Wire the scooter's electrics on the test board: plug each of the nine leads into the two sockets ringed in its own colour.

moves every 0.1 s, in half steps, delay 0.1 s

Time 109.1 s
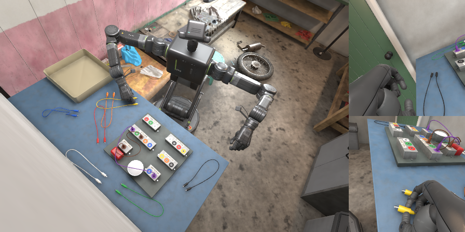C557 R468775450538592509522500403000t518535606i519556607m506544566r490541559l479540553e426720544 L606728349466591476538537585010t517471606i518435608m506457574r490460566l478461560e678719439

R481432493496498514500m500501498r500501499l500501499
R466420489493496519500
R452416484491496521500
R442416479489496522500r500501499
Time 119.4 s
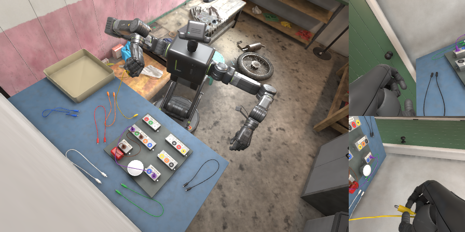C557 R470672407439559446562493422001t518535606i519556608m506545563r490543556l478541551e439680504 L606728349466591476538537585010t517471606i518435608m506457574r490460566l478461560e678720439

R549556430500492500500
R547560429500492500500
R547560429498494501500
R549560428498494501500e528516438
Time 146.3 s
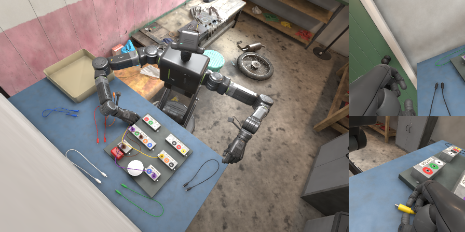C557 R470776415512592537596499472004t518533607i518561608m507544574r490541566l478539559e416729480 L593728331466591475538538585010t517471606i518435608m506457574r490460566l478461560e666719424

R497500505t500501500i500495500
R497496505t500499499i500499499
R499490504t500502497i500497497m500500498r500500499l500500499
R499476504498500501500t501506496i501495496m500500497r500500497l501500497
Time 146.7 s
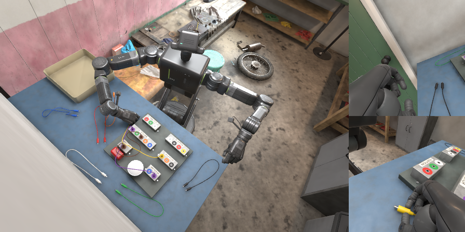C557 R470776416512592537596499472002t517533607i518557609m507544574r490541566l478539559e416729480 L593728331466591475538538585010t517471606i518435608m506457574r490460566l478461560e666719424

R499462504496500501500t501507497i501494497
R500440506488500501500t501507498i501493497m500500497r500500497
R500420506480498503500m500500497r500500497l501500498
R500402506474498505500i501492497m500500497l500500498e504456484
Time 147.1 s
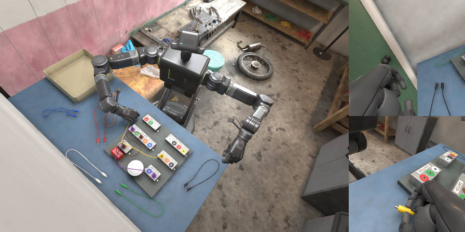C557 R470768416511594533596499472001t518534606i519556607m507544571r491540563l479539557e415726482 L593728331466591475538538585010t517471606i518435608m506457574r490460566l478461560e666719424

R502396506472498504500t501508496m500500497r500500497l500500498e507452479
R515400494468498505500m500500497r499500497l500500498e512458468
R533414478466498505500e519462449
R557446459468498505500t500508496m500500497r500501498l500501498e529472424
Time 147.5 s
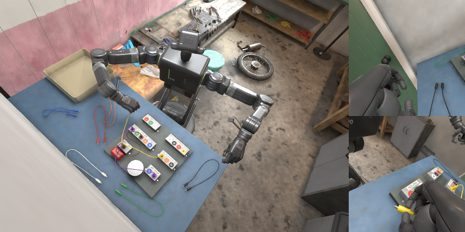C557 R470749415508598516596497473001t518534606i519556608m507544568r491540560l479540555e413717486 L593728332466591475538538585010t517471606i518435608m506457574r490460566l478461560e666720424

R571474443470496504500e536480407
R582492436468496505500i502492495m500500497r500501498l500501498e542488399
R582498436468498505500e549486399
R582500436470498504500
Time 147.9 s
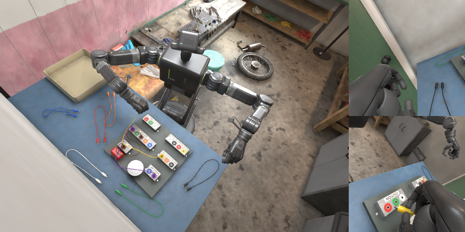C557 R486738402503600491597495477000t518535606i519556608m507544564r490541557l479541552e417713477 L593728331466591475538537585010t517471606i518435608m506457574r490460566l478461560e666720424

R582500436470498504500m500501499r500502499l500501499
R582502436470498504500
R582502436468498505500e569486406
R581502434468498505500
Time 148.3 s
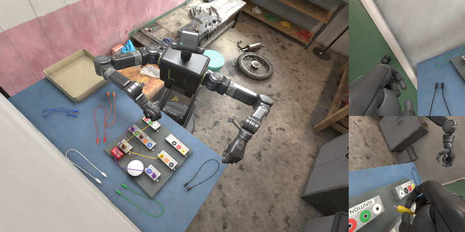C557 R503738387500595470598494480001t518534606i519556608m507545563r490543556l478542551e424711464 L593728331466591475538538585010t517471606i518435608m506457574r490460566l478461560e666719424

R579502434468498505500
R580504436468498505500
R582504436468498505500
R581502434470498504500e600500418
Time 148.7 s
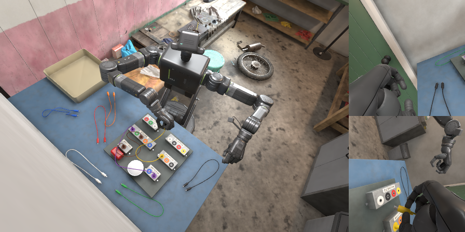C557 R521737372498586449598493483001t518534606i519556608m507545562r490543556l478542551e435708451 L593728331466591475538538585010t517471606i518435608m506457574r490460566l478461560e666720424

R581504434468498505500
R578514437468500505500
R575530442469498507500
R555548458471498506500
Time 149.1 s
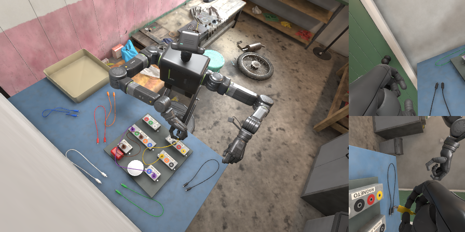C557 R539738357496573432599492486001t518534606i519556608m507545562r490543556l478542551e450707440 L593728331466591475538538585010t517471606i518435608m506457574r490460566l478461560e666720424

R535562476474498505500
R514556492484500502500
R504542501492500500500
R501522504
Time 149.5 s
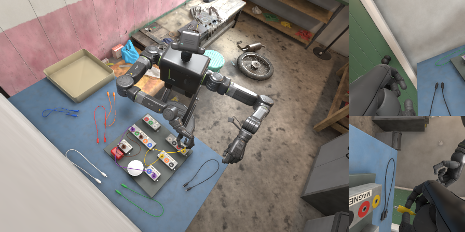C557 R548747349495561421599494489001t518534606i519556608m507545562r490543556l478542551e457717435 L593728331466591475538538585010t517471606i518435608m506457574r490460566l478461560e665720424

R500510506
hold
hold
R501516510
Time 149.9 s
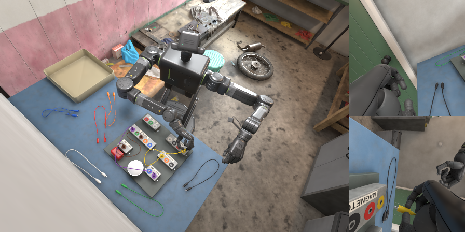C557 R548749348495559420599493489001t518534606i519556608m507545562r490543556l478542551e457719435 L593728331466591475538538585010t517471606i518435608m506457574r490460566l478461560e666720424

R503528512t501508497r499500500
R503532510
R500526508
R498520509
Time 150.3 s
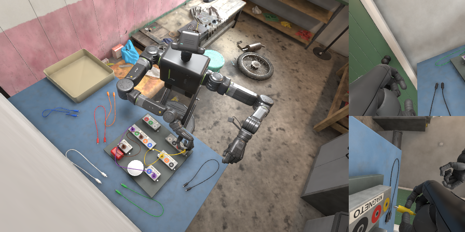C557 R549753349495559420599493489001t518535606i519556608m507545562r490543556l478542551e458722435 L593728331466591475538538585010t517471606i518435608m506457574r490460566l478461560e666720424

R500516508
R500514508
R501510510e537498483
R499508513e533496485
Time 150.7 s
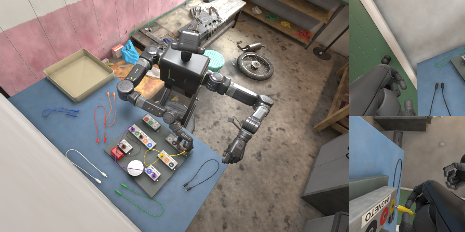C557 R549756349495559420599493489001t518535606i519556608m507545562r490543556l478542551e458725435 L593728331466591475538538585010t517471606i518435608m506457574r490460566l478461560e666720424

R500506516e533498485
R500506521500500500500e533502485
R500506521
R500506515
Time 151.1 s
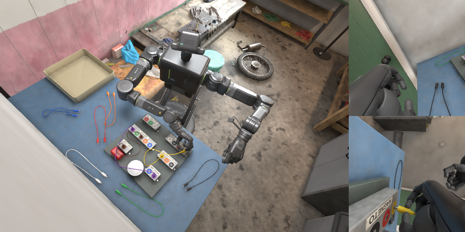C557 R549757351495559419599493489001t518534607i519556608m507545562r490543556l478542551e457725435 L593728331466591475538538585010t517471606i518435608m506457574r490460566l478461560e666720424

R500506506
hold
hold
hold
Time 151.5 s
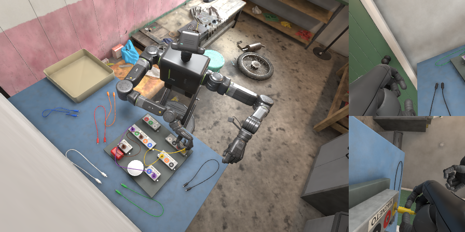C557 R549757352495559419599493489001t517534607i519556608m507545562r490543556l478542551e456725435 L593728332466591475538538585010t517471606i518435608m506457574r490460566l478461560e666720424

Rt503515492i502486490m500500502r500500501l501500501
R500508506t504523485i504478483
R500512506t505527481i505475479m500500501
R500516506t505528480i506474478
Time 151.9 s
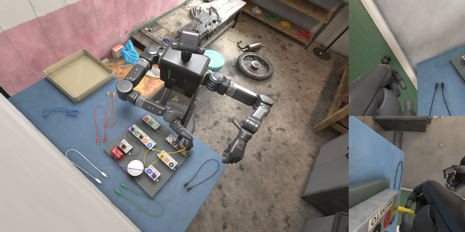C557 R549757352495559419599493489001t517535607i519556608m507545564r490543556l478542551e456725435 L593728332466591475538538585010t517471606i518435608m506457574r490460566l478461560e665720424

R500522506m500500499r500500499
R500526506l500500499
R500526506
R500530506
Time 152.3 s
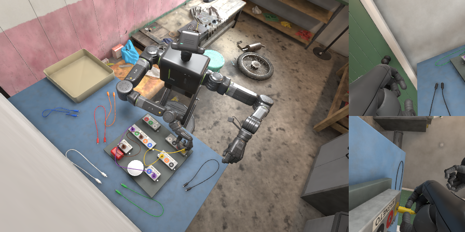C557 R549758352495558419599493489000t516536606i518557609m507545563r490543556l478542551e457727435 L593728332466591475538538585010t517471606i518435608m506457574r490460566l478461560e665720424

R500530506
R500530506
hold
hold
